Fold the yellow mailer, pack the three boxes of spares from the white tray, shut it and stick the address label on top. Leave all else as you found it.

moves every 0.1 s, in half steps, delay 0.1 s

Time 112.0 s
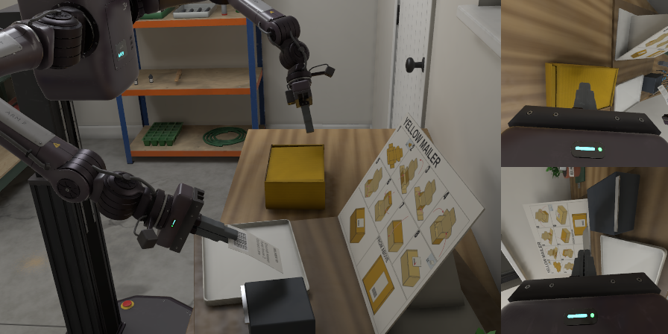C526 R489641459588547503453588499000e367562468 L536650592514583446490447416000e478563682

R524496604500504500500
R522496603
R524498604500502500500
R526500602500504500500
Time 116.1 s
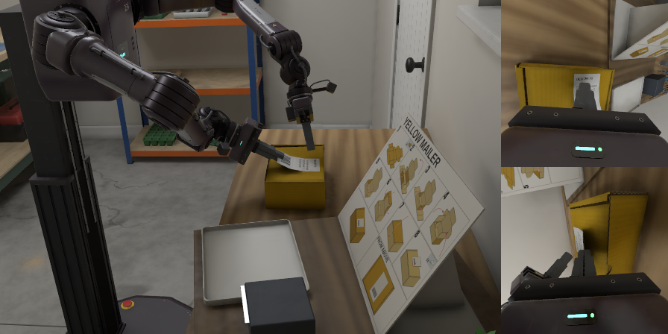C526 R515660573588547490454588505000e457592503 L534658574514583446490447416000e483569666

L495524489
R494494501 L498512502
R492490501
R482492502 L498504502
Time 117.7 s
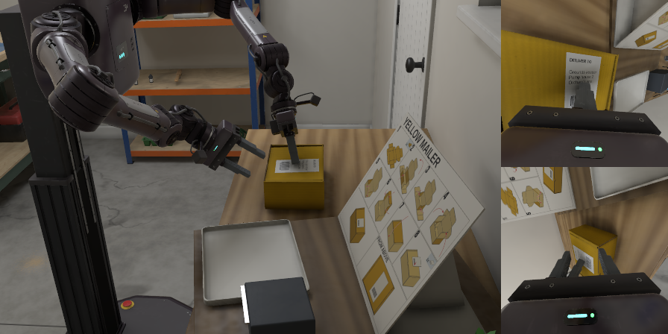C526 R499650543578561512438578508059e415573465 L524663572515583446490447416000e482571670

R500488448505492509500 L469482506
R499492472503496506500 L459486507
L455498509
L467512506
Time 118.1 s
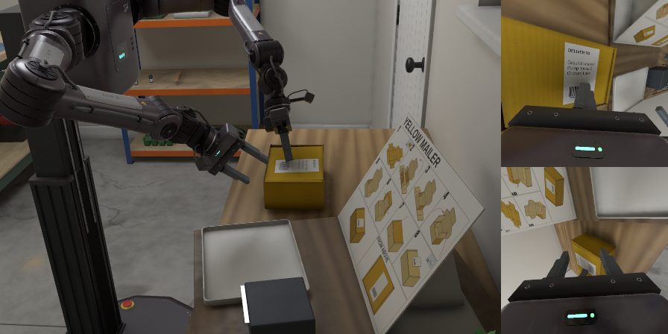C526 R499648533574565518433574508060e405570463 L517661573515583446490447416000e481571674

L488516503
L498512500
L498502502
L497482506e500482504
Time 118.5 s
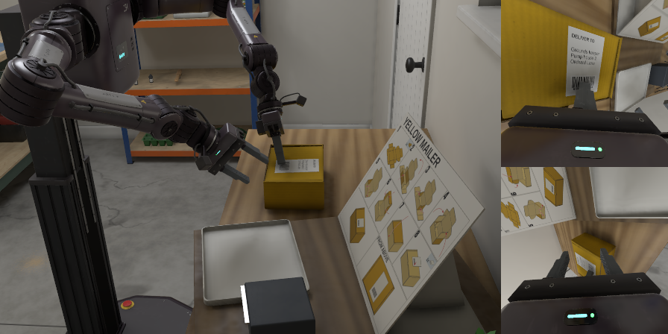C526 R499648533574565518433574508060e405570463 L515663573515583446490447416000e481572674

L499458512500498502510
L502452520499486508508
L500460530496474514513
L502468534496468516500
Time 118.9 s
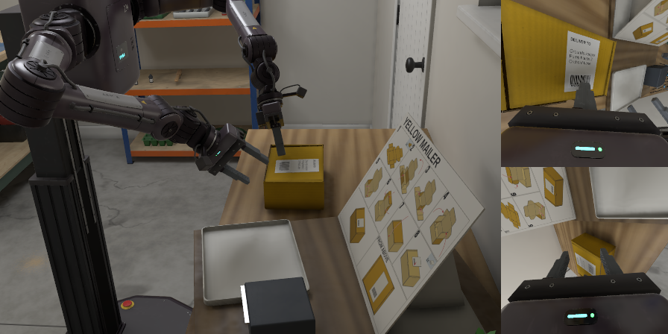C526 R499648533574565518433574508060e405570463 L515656576516583447499447415006e479567679

L504472537496466518509
L504474537496468518500
L503476539496468518506
L503478541494466517500
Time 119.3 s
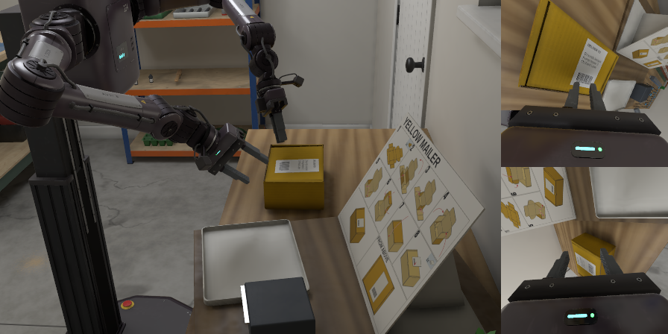C526 R499648533574565518433574508060e405570463 L516650584518584449527446420025e476566686

L503482543494466517506
L503486543494466515500
L503490545496466516506
L503492545494466515500e483496526
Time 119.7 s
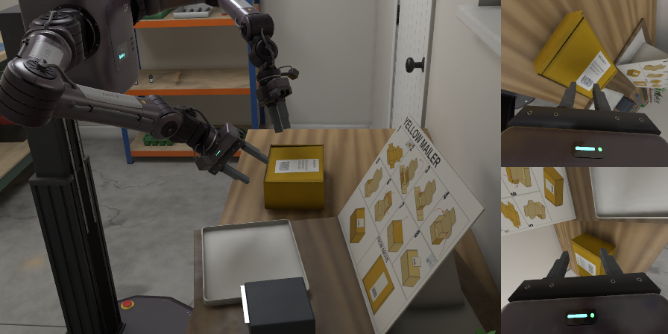C526 R499648533574565518433574508060e405570463 L517646593520584450553448433037e471567694

L503492545494466517507
L503492545494468517500
L503494545494468515506
L503492545494466515500
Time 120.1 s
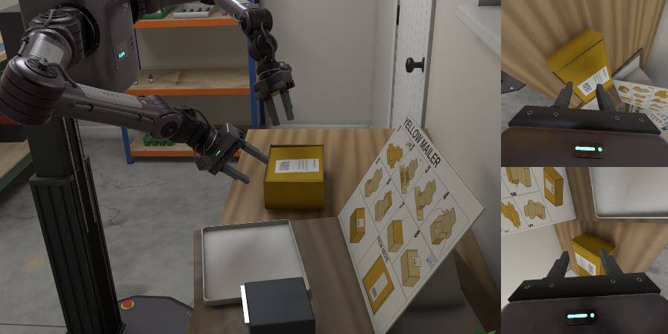C526 R499648533574565518433574508060e406570463 L519645603522585452574453452050e466566700

L503492545494466515506
L503492545492466515500
L503494543492466515504
L502494536495472511500
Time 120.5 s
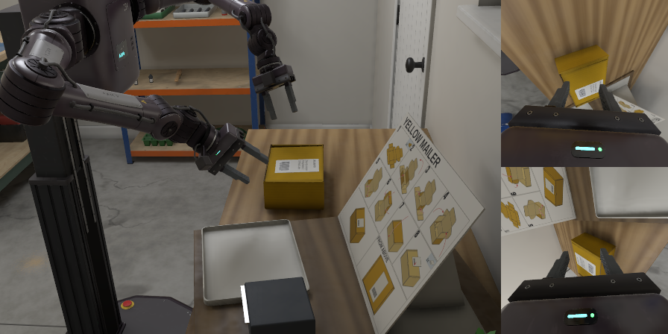C526 R499648534574565518433574508060e406570463 L520643612524585453589461476060e460567705

L501494528497480508500
L500496516498488504500
hold
hold
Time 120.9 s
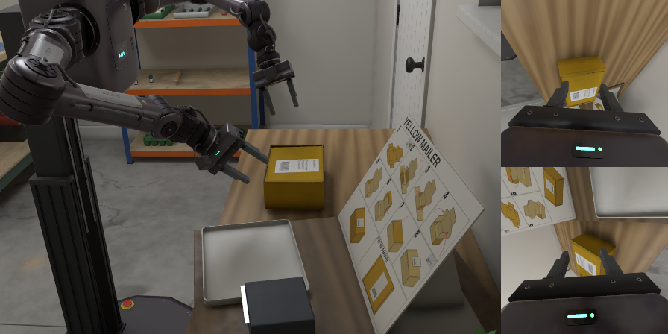C526 R499648534574565518433574508060e406570463 L520643618526585455593466490060e458567707

hold
hold
hold
hold
